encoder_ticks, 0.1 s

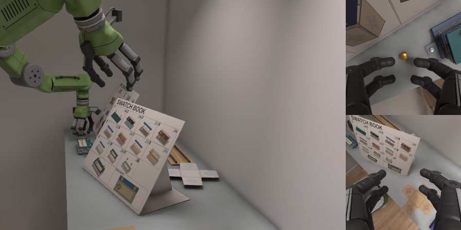R joints 19 -14 96 39 90 -136 81, 553 -199 400, 33 52 -79, 84 -54 0, 63, tips 18 -40 147, 18 40 147, -18 40 147, -18 -40 147. L joints 56 12 22 51 32 -103 49, 337 579 23, 0 0 -100, -29 -96 0, 30, tips 18 24 131, 18 -22 131, -18 -22 131, -18 22 131. Torso joints 835. Base. Camera 604 -985 496, 10 97 -22, 99 -9 6
2261,1892,3140,2495,3067,499,2975,63,18,-40,147,18,40,147,-18,40,147,-18,-40,147,2688,2179,2302,2633,2416,877,2603,30,18,24,131,18,-22,131,-18,-22,131,-18,22,131,835,0,0,2048

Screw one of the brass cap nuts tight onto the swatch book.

2261,1892,3140,2495,3067,498,2975,64,18,-40,147,18,40,147,-18,39,146,-18,-39,147,2687,2190,2287,2620,2406,901,2592,28,18,23,130,18,-21,130,-18,-21,130,-18,20,130,835,0,0,2048
